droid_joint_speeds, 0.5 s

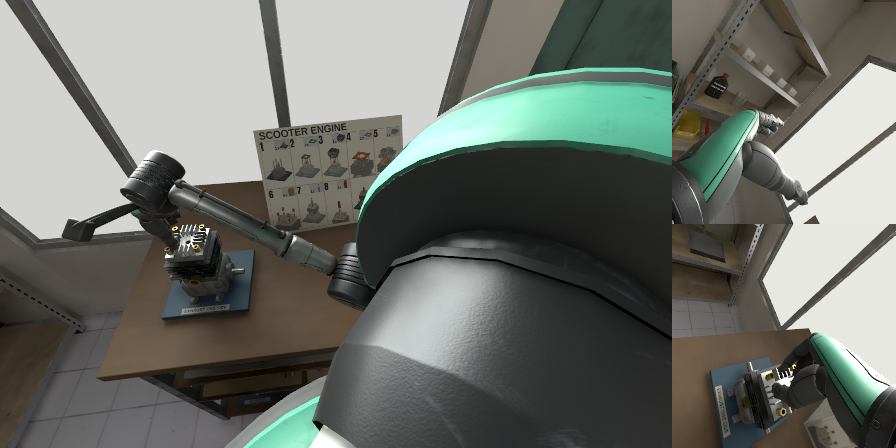R joints 23 14 -19 105 6 -88 25, 524 -152 211, 1 0 -100, 100 -6 1, 10, tips 15 29 124, 15 64 126, 6 43 74, -10 40 66, -21 39 60. L joints -1 24 51 130 78 -65 55, 402 387 519, 63 -77 -9, -78 -61 -14, 96, tips 15 12 123, 21 -106 124, 4 -106 125, -13 -107 122, -28 -104 102. Torso joints 445. Base. Head -54 48. Camera 47 -64 643, 39 -55 -74, -81 -58 0

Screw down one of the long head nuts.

[0.01, -0.01, -0.01, -0.02, -0.01, 0.01, 0.00, 0.90, 0.000, 0.000, 0.000, 0.000, 0.000, 0.000, 0.000, 0.000, 0.000, 0.000, 0.000, 0.000, 0.000, 0.000, 0.000, 0.00, 0.00, 0.00, 0.00, 0.00, 0.00, 0.00, 0.00, 0.000, 0.000, 0.000, 0.000, 0.000, 0.000, 0.000, 0.000, 0.000, 0.000, 0.000, 0.000, 0.000, 0.000, 0.000, 0.000, 0.000, 0.000, 0.000, 0.00, 0.00]
